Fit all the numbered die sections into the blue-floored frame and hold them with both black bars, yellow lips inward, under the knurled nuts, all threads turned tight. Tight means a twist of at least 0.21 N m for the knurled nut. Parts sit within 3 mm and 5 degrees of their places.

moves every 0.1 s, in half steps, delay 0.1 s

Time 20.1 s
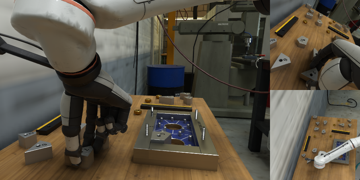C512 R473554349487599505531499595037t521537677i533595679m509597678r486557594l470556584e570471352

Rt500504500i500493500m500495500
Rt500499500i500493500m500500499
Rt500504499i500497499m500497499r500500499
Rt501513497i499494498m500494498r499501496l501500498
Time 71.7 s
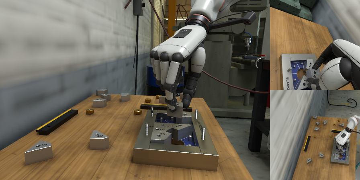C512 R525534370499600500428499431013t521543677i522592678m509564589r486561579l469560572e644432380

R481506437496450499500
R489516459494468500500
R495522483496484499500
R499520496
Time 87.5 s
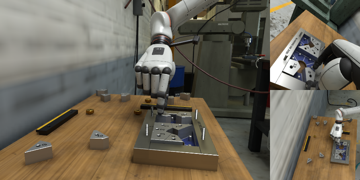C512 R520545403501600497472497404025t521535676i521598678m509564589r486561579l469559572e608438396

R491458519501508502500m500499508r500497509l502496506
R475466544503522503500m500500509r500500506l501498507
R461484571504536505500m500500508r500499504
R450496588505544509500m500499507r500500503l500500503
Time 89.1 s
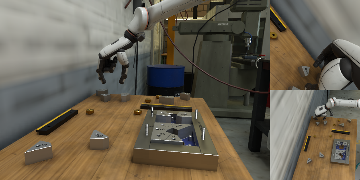C512 R473538481501597523400500504035t521527676i521605678m509562605r486557594l470556585e592451412

R443496580515540502500
R448498576515538502500
R457500564513532501500
R466504549510524499500
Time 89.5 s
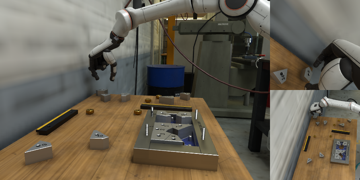C512 R462538499510595528406499534035t521527676i521605678m509562605r486557594l470556585e579466418

R469506540508518500500
R479518529508514500500
R488536518506508500500
R495538505504504501500
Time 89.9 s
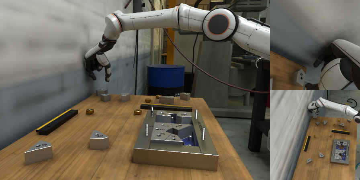C512 R457541507514594530411499546035t521527676i521605678m509562605r486557594l470556585e569483422

R500528500
R499516498i500502500
Ri500503500
hold
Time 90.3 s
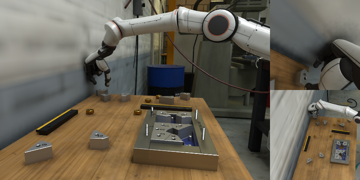C512 R457546508514594531412497547034t521527676i521603678m509562605r486557594l470556585e569484422

hold
R503506495499500496500t500501500i500501500
R504512493i500502500
R506520492498502494500i500502500
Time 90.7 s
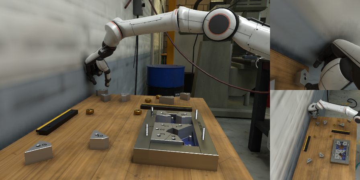C512 R457546508513594531412497547034t521528676i521604678m509562605r486557594l470556585e569483422

R508522492
R509522493499502498500
R505520496
R503520497i500499500
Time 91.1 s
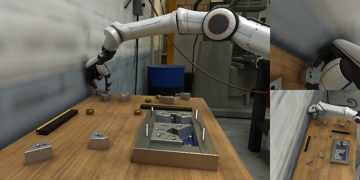C512 R458552506516594531412499548035t521528676i521605678m509562605r486557594l470556585e569483422

R503518497
R501508498
hold
R502498499
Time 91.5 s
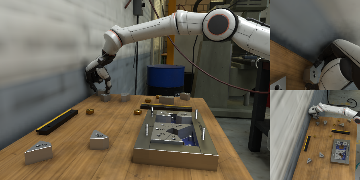C512 R458555506516594531412499548034t521528676i521605678m509562605r486557594l470556585e568483422

hold
Rt500502500i500498500
Rt500504500i500496500
Rt500504500i500496500
Rt500504500i500496500
Rt500503500i500496500
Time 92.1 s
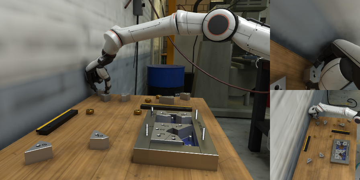C512 R458555506516594531412499548029t522532676i522601678m509562605r486557594l470556585e568484422

Rt500503500i500496500
Rt500503500i500496500
Rt500498500i500499500
Rt500508498i500492498m500500498r500500498l500500499
Rt501517496i502483496m500499495r500500496l500500496
Rt502525494i503476493r500500496l501500496
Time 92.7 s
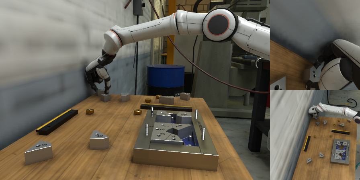C512 R458555506516594531412499548024t522534676i522597678m509562604r486557593l470556584e568484422

Rm500500495r500500496l501501496
Rm500500495r500500496l501501496
Rr500500496
Rm500500496r499501496l500501497
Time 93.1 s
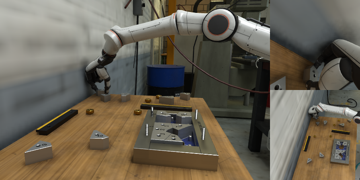C512 R458555506516594531412499548022t522535676i522596677m509562598r486557588l470556579e568484422

Rm500500496r499501496l500501497
hold
R501496498m500501496r500501497l500501497
hold
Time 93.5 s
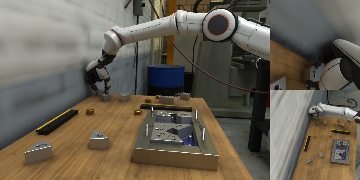C512 R458555506516594531412499548022t522535676i522596677m509562593r486557583l469558575e568484422

Rm500501497r500502498l500501498
hold
Rm500501499r499502498l500501499
hold
R501494498
hold
R501488498
